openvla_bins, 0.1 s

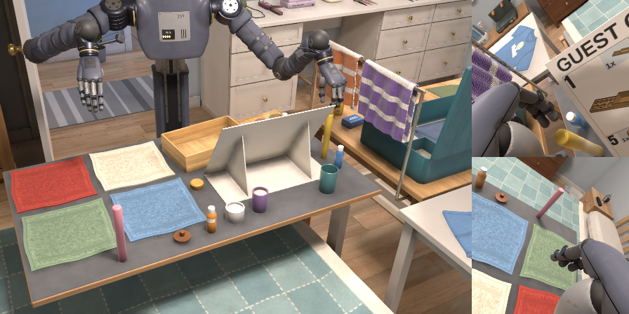R -440 -184 1605, -3 85 53, 23 52 -82, 96, tips 15 -12 123, 21 106 124, 4 106 125, -13 107 122, -28 104 102. L 328 -194 1781, -3 84 54, -54 -47 70, 38, tips 15 -20 124, 24 -73 125, 7 -73 125, -10 -40 66, -21 -40 59. Base. Camera 1004, 3 -85 -53

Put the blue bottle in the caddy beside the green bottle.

128 128 128 128 128 128 255 128 128 128 128 128 128 128 128 128 128 128 128 128 128 128 129 129 127 129 129 128 101 128 128 128 128 128 128 128 128 128 128 128 128 128 128 128 128 128 128
